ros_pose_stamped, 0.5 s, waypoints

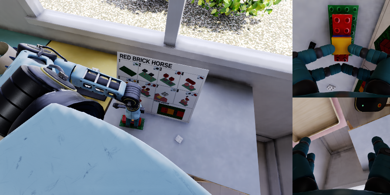R 259 -440 449, 0 0 -100, 0 100 0, 112, tips 19 -66 131, 19 66 131, -19 66 131, -19 -66 131. L 263 254 60, -5 -2 -100, 86 50 -5, 19, tips 19 18 111, 19 -18 110, -19 -6 104, -19 6 104. Base. Head 40 60. Camera 102 42 728, 38 32 -87, 64 -77 0
right_pose: {position: {x: 0.2591, y: -0.4404, z: 0.4490}, orientation: {x: 0.000, y: -1.000, z: 0.000, w: 0.001}}
right_gripper: {position: 0.1117}
right_thumb: {thumb_x: 0.0186, thumb_y: -0.0659, thumb_z: 0.1311}
right_index: {index_x: 0.0186, index_y: 0.0658, index_z: 0.1312}
right_middle: {middle_x: -0.0186, middle_y: 0.0658, middle_z: 0.1312}
right_ring: {ring_x: -0.0186, ring_y: -0.0658, ring_z: 0.1312}
left_pose: {position: {x: 0.2633, y: 0.2539, z: 0.0604}, orientation: {x: -0.499, y: -0.866, z: 0.020, w: 0.016}}
left_gripper: {position: 0.0194}
left_thumb: {thumb_x: 0.0186, thumb_y: 0.0179, thumb_z: 0.1108}
left_index: {index_x: 0.0186, index_y: -0.0178, index_z: 0.1096}
left_middle: {middle_x: -0.0186, middle_y: -0.0063, middle_z: 0.1040}
left_ring: {ring_x: -0.0186, ring_y: 0.0062, ring_z: 0.1042}
base: {forward: 0.0000, left: 0.0000, turn_left: 0.000}
head: {pan: 0.698, tilt: 1.048}

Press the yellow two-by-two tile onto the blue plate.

right_pose: {position: {x: 0.2596, y: -0.4408, z: 0.4487}, orientation: {x: 0.000, y: -1.000, z: 0.000, w: 0.001}}
right_thumb: {thumb_x: 0.0186, thumb_y: -0.0658, thumb_z: 0.1312}
right_index: {index_x: 0.0186, index_y: 0.0657, index_z: 0.1312}
right_middle: {middle_x: -0.0186, middle_y: 0.0657, middle_z: 0.1312}
right_ring: {ring_x: -0.0186, ring_y: -0.0657, ring_z: 0.1312}
left_pose: {position: {x: 0.2635, y: 0.2535, z: 0.0508}, orientation: {x: -0.499, y: -0.866, z: 0.020, w: 0.016}}
left_gripper: {position: 0.0048}
left_thumb: {thumb_x: 0.0186, thumb_y: 0.0070, thumb_z: 0.1033}
left_index: {index_x: 0.0186, index_y: -0.0018, index_z: 0.0976}
left_middle: {middle_x: -0.0186, middle_y: -0.0036, middle_z: 0.1010}
left_ring: {ring_x: -0.0186, ring_y: 0.0035, ring_z: 0.1012}
